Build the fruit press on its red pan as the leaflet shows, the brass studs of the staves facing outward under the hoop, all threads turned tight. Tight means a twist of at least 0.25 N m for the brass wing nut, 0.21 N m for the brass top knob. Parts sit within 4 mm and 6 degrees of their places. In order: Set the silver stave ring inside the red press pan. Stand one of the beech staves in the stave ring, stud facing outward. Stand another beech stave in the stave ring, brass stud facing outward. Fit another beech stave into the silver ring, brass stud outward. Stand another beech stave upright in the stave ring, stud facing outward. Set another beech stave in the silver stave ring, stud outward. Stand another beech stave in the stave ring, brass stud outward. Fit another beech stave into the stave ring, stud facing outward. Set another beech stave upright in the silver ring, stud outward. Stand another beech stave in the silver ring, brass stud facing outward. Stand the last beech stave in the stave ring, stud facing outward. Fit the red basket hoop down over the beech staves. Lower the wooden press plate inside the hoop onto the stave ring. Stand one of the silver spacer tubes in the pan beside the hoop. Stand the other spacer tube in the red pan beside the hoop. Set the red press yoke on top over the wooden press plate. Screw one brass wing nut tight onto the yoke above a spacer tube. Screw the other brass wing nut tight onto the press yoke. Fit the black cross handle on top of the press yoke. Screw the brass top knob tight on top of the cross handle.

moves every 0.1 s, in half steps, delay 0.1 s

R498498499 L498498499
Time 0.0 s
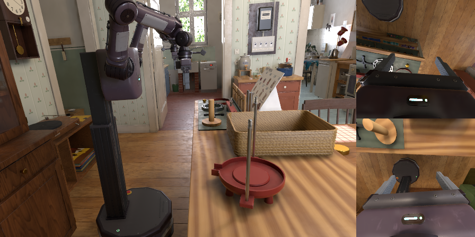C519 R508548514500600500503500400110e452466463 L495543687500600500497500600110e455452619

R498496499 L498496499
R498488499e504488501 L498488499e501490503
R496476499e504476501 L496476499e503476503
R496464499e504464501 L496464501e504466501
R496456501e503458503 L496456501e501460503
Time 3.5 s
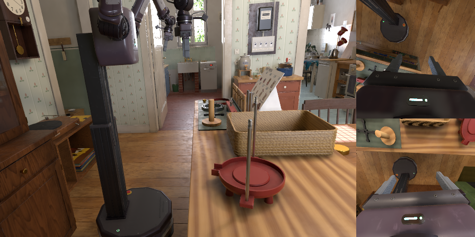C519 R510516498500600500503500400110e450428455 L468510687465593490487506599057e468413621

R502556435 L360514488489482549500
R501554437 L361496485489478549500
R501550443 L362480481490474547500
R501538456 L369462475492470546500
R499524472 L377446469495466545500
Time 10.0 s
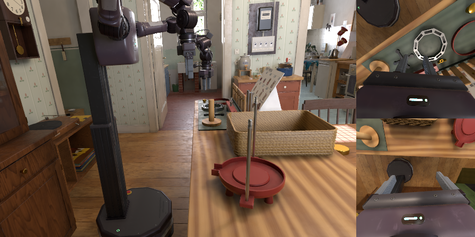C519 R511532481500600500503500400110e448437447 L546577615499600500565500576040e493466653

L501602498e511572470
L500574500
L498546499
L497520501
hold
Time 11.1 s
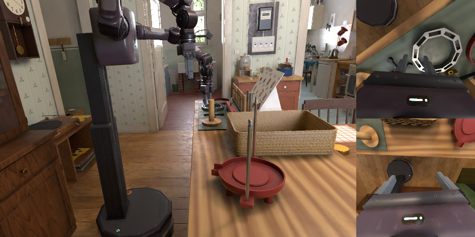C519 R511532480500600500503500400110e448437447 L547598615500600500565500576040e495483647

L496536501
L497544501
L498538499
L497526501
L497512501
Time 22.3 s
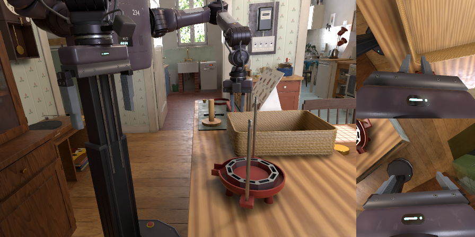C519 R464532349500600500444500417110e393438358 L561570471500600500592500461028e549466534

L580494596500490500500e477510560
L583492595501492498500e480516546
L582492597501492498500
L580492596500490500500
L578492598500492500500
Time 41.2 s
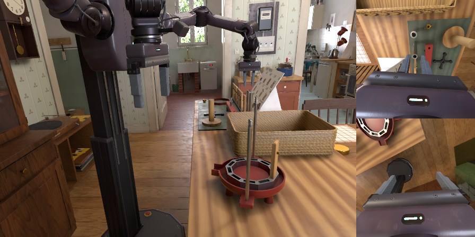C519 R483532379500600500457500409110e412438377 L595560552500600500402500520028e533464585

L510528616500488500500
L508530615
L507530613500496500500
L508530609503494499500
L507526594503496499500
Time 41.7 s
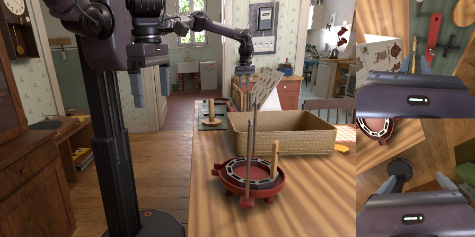C519 R483532379500600500457500409110e412438377 L599568585499600499401499511028e530470590

L504522573500498500500
L501522545500498500500
L500520519
L498512506
hold
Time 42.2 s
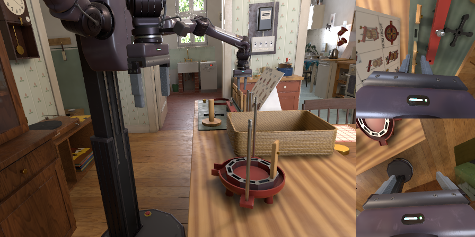C519 R484532379500600500457500409110e412438377 L601575602499600500400499509028e533475587

hold
hold
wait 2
L494496498
L495496496
hold
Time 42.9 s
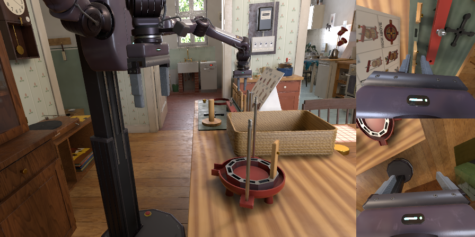C519 R483532379500600500457500409110e412438377 L601576602499600500400499509028e533476587

hold
hold
L496514499
L498530499
L501536498
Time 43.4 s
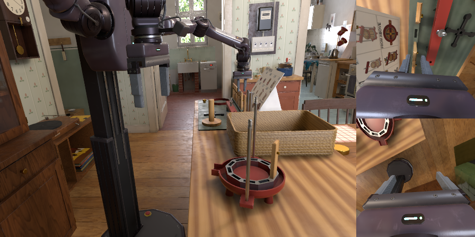C519 R483532379500600500457500409110e412438377 L601578602499600500400499509028e533476586

L499534497
L496520499
hold
L496496501
hold
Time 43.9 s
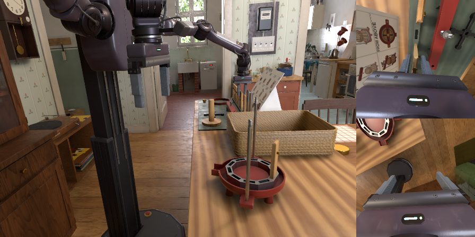C519 R484532379500600500458500409110e412438377 L601584602499600500400499509028e534481584

L496496499501500498472
hold
hold
L496498499
hold
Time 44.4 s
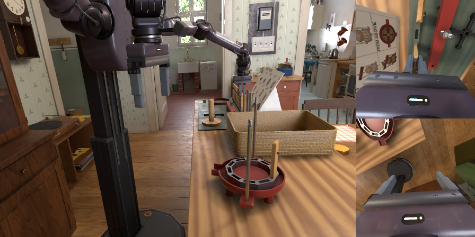C519 R483532379500600500457500409110e412438377 L601584602500600500400500509009e534480584

hold
L496496499
L496482499
L497464497500498500500
L503450484500490500500
L511444468500480500500
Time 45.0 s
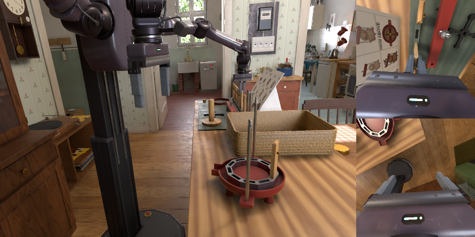C519 R484532379500600500457500409110e412438377 L601579601500600500400500507009e533478585

L524436443500466500500
L531430420500452500500
L528432402502438501500
L521440393500426500500
L508454393500418500500
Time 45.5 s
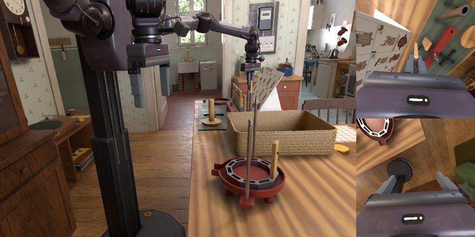C519 R484532379500600500457500409110e412438377 L609562581500600501407500463009e536472580

L497468395500414500500
L491476393500412500500
L488480392500410500500e514486467
L487482387500410500500e518480455
L486480385500410500500e517480451
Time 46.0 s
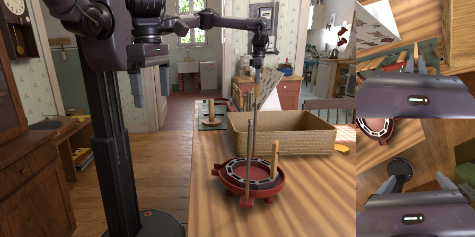C519 R483532379500600500458500409110e412438377 L608555551500600501465500406009e539469574

L475484385500410500500e517486453
L462490391500416500500e511488464
L446496407498438499500e506484477
L438498425498462499500e501488490
L448496450500480500500e500492494
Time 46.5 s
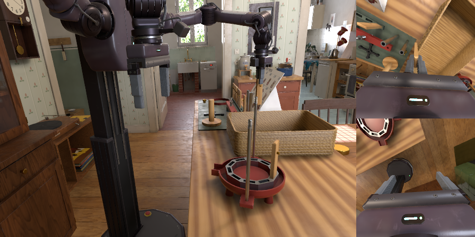C519 R483532378500600500457500409110e412438377 L599552521500600500534500406009e542464566

L464496470e503502492
L482498485e503502492
hold
hold
hold
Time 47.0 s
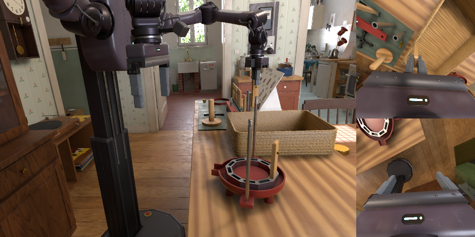C519 R483532378500600500457500409110e412438377 L592552515500600500539500408009e542463566

hold
hold
L497498503
L499500504
L499500504
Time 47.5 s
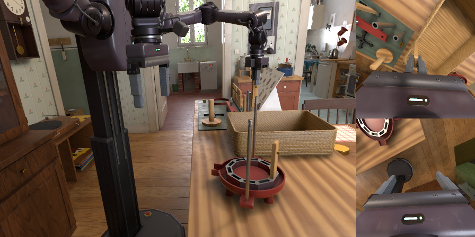C519 R483532379500600500457500409110e412438377 L592552515500600500539500408009e542463566

hold
hold
hold
B501499496
B504493483
B508486465
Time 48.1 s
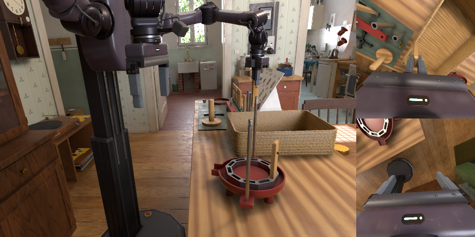C519 R482532378500600500457500410110e412438377 L593552514499600500538500408009e542463565

B511479449
B513476441
B513475441
B512478446
B509483458
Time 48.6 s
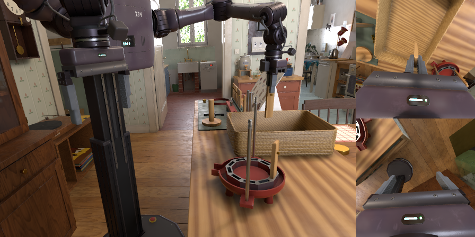C519 R457533355500600500439500421110e389438371 L592552466499600501519501402009e553463531

B505490475
hold
hold
hold
hold
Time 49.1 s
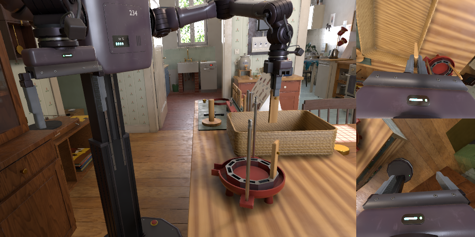C519 R448532352500600500435500424110e379438369 L590552454500600500513500401009e555463516

hold
hold
hold
hold
hold
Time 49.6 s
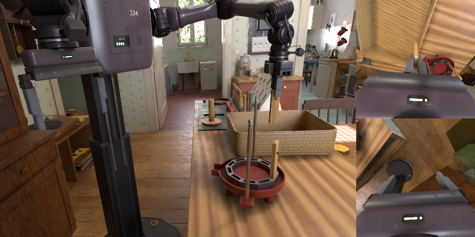C519 R447532350500600500434500425110e379438369 L590552452500600501512501401009e555463515

hold
L494500492500488500500e500496483
L488500474500474500500e499490468
L480498455500456500500
L474500442500436500500
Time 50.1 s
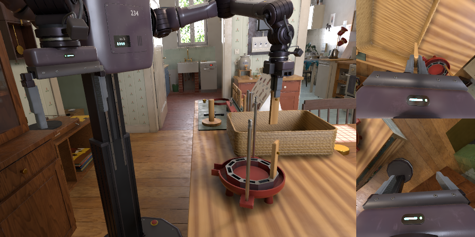C519 R448532351500600500434500424110e379438369 L589552449499600500527500404009e555462513

L470504436501422498500e497504437
L469508432501416498500e492500432
L466514418500416500500e488510415
L461524401498420499500e480522400
L458532390498432499500
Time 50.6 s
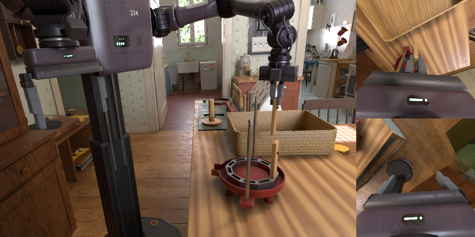C519 R448532351500600500434500424110e379438369 L580555428499600501585501448009e553463496

L457534389498444499500
L460534403500456500500
L468532423500464500500
L479528452498478499500
L490524481498490499500
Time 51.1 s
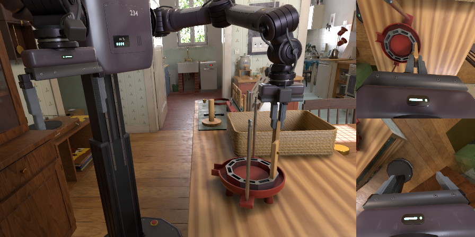C519 R447532350500600500434500424110e379438369 L570565401499600501600501491009e542474468

L498514499
hold
hold
hold
hold
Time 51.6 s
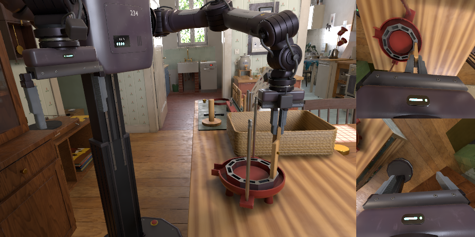C519 R448532351500600500434500424110e379438369 L569568399499600500600501493009e539477465

L496498505
hold
L497498508
hold
hold
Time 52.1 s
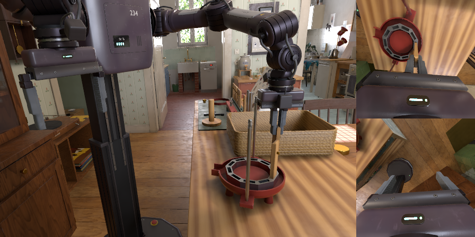C519 R448532351500600500434500424110e379438369 L569568399499600500600501493009e539477465

hold
L496506505
L494512504
L496514505
L498510506
L498508506
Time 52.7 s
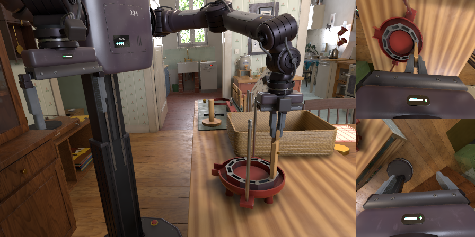C519 R448532351500600500434500424110e379438369 L569570399499600500600501493009e538479464

L498508506
hold
hold
hold
L496508505
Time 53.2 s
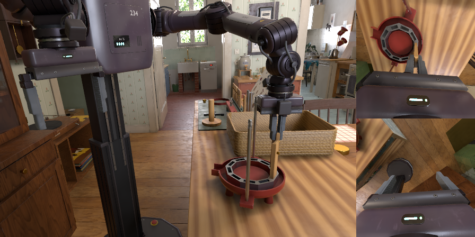C519 R448532351500600500434500424110e379438369 L569572399499600500600501493009e538480464

L496516505
L496518505
L498514506
L498508506
hold
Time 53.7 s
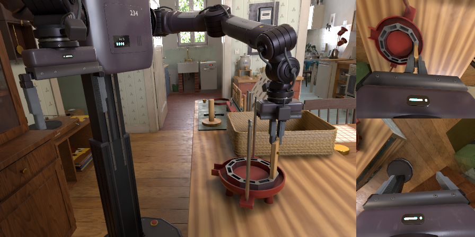C519 R448532351500600500434500424110e379438369 L569575399499600500600501493009e537482463

hold
hold
L498504506500500500519
hold
hold
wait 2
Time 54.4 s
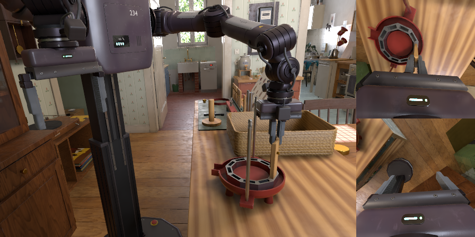C519 R447532351500600500434500424110e379438369 L569576399500600500600500493013e536482462

hold
L495492507
L495480507
L499468508
L504462514
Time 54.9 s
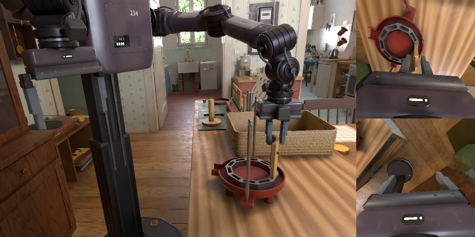C519 R448532351500600500434500424110e379438369 L568575399500600500600500493028e537481463

L507460522
L520466545500502500500
L533472569500504500500e538468556
L544476590499506502500e544472573
L548482604499508502500e542482585
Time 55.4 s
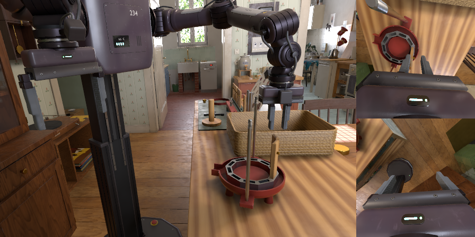C519 R448532350500600500434500424110e379438369 L573565407500600500600500491028e545474474

L546500610500508500500e534492584
L540518608500510500500
L530534594500514500500
L521540578500516500500
L512534555500512500500
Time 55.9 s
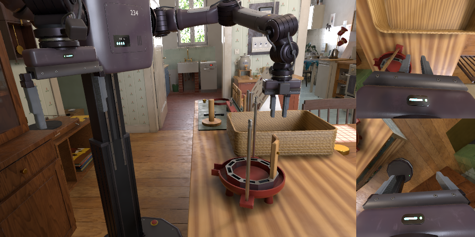C519 R448532351500600500434500424110e379438369 L586567435500600500598500482028e555472498

L505522534500506500500
L500510517
hold
hold
hold
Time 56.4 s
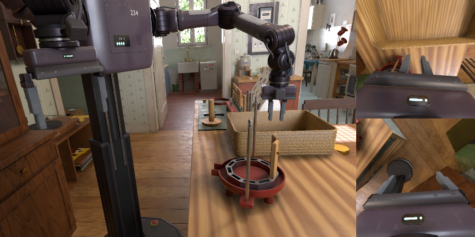C519 R448532351500600500434500424110e379438369 L588573443500600500597500476028e556474504

hold
L499498502
L502498501
hold
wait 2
B498503504
